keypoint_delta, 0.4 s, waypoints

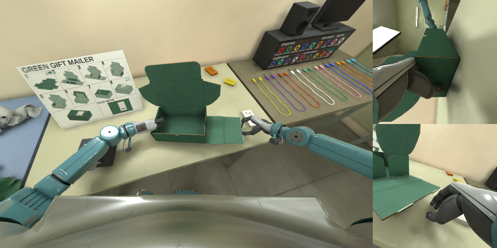R 276 539 312, -49 87 6, -19 -17 97, 18, tips 15 30 124, 21 64 125, 4 63 125. L -138 530 352, 34 63 70, -89 45 2, 4, tips 14 -37 124, 23 -53 125, 5 -59 125. Base. Head 0 57. Camera 565, 0 84 54, 100 0 0

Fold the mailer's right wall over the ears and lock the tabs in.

R471501501501501495499500503t500500500i500500500m500499500 L516499498483502503477511503t508472487i496518491m500512494 B500500500
